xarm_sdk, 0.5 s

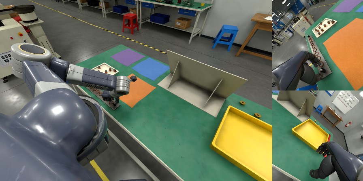R 336 -276 173, 1 0 -100, 100 4 1, 64, tips 15 7 125, 21 86 125, 4 87 126, -13 87 121, -28 89 109. L 328 459 57, 0 -1 -100, 1 -100 1, 24, tips 15 -28 123, 23 -67 125, 6 -68 125, -10 -40 66, -22 -39 60. Base. Head 43 46. Camera 91 55 608, 51 48 -72, 68 -73 0
right.set_servo_cartesian([336.0, -276.2, 173.3, 179.6, -0.1, 92.1])
right.set_gripper_position(569)
right.move_thumb(14.8, 7.3, 124.8)
right.move_index(21.3, 86.5, 125.1)
right.move_middle(3.8, 86.7, 125.6)
right.move_ring(-12.8, 87.0, 121.5)
right.move_little(-27.7, 89.4, 109.2)
left.set_servo_cartesian([328.3, 458.7, 56.6, 179.6, 0.2, 0.4])
left.set_gripper_position(216)
left.move_thumb(15.5, -28.1, 123.4)
left.move_index(23.5, -66.6, 124.9)
left.move_middle(6.4, -68.4, 124.8)
left.move_ring(-10.1, -40.3, 65.8)
left.move_little(-21.5, -39.1, 59.5)
base.move(0.0, 0.0, 0.0)
head.move(43.0, 45.8)

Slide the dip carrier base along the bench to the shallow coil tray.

right.set_servo_cartesian([336.1, -276.2, 173.3, 179.6, -0.2, 92.1])
right.set_gripper_position(572)
right.move_thumb(14.6, 6.6, 124.3)
right.move_middle(3.8, 86.9, 125.6)
right.move_little(-27.8, 88.8, 109.2)
left.set_servo_cartesian([328.3, 458.9, 32.3, 179.6, 0.1, 0.4])
left.set_gripper_position(254)
left.move_thumb(14.5, -25.0, 124.5)
left.move_index(23.5, -68.5, 125.1)
left.move_middle(5.9, -68.9, 125.7)
left.move_ring(-10.1, -40.4, 66.2)
left.move_little(-21.2, -39.2, 60.0)
base.move(0.0, 0.1, 0.0)
head.move(42.9, 45.8)
